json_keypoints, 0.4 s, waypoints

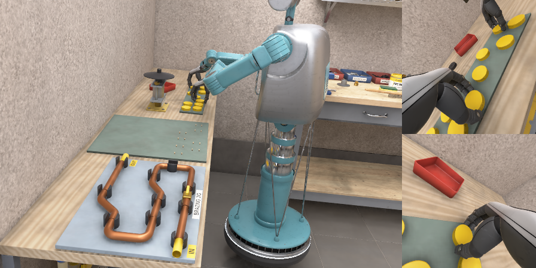R 628 -306 26, 0 -1 -100, 95 -31 0, 44, tips 15 14 125, 24 73 126, 6 73 126. L 487 -62 26, 0 0 -100, -99 12 0, 44, tips 15 -15 124, 24 -74 126, 6 -74 126. Base. Camera -242 1830 634, 32 -87 -37, -92 -38 8
{"right": {"points": [627.6, -305.8, 145.8, 597.0, -296.5, 25.7, 658.0, -316.5, 25.8], "thumb": [14.8, 13.6, 124.8], "index": [24.2, 72.9, 126.2], "middle": [6.4, 72.5, 125.8]}, "left": {"points": [487.1, -62.3, 145.7, 455.3, -58.3, 25.7, 519.0, -65.7, 25.7], "thumb": [15.1, -15.1, 124.3], "index": [24.0, -74.3, 125.6], "middle": [6.0, -74.0, 125.6]}, "base": [0.0, 0.0, 0.000]}

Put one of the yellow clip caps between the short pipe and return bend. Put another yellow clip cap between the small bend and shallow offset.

{"right": {"points": [627.6, -305.7, 164.7, 605.5, -299.2, 44.7, 649.6, -313.7, 44.8], "thumb": [17.0, 42.1, 118.5], "index": [22.1, 60.2, 123.2], "middle": [5.4, 60.2, 121.6]}, "left": {"points": [487.1, -62.3, 164.5, 463.9, -59.3, 44.5, 510.3, -64.7, 44.5], "thumb": [17.1, -44.1, 118.0], "index": [22.0, -60.1, 122.2], "middle": [6.1, -60.6, 121.0]}}
